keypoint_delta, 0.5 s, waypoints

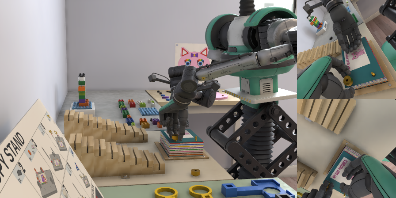R 100 297 1211, 1 35 -94, -6 94 35, 14, tips 15 32 124, 21 61 125, 4 61 125, -13 62 121, -28 64 110. L 97 313 1112, 1 100 -1, 40 -1 -92, 32, tips 15 -23 124, 24 -69 126, 7 -70 126, -10 -40 65, -21 -39 59. Base. Camera 391, 0 17 98, 100 -1 0

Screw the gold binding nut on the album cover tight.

R500506501500493498499502500t500501500i500500500m500507501r500500500 L501501500509500532486499475t500491498i499508498m499507498r500500500l500499499
